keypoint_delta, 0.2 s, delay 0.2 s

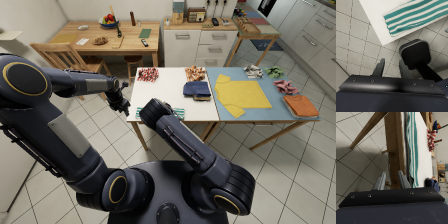R 51 762 371, -35 61 71, 0 -76 65, 35. L -255 592 393, 0 100 -1, 87 0 -48, 40. Base. Head 0 56. Camera 1572, 0 83 56, 100 0 0

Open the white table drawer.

R500542506500476525499475509 L517532547502500518499500485 B500500500
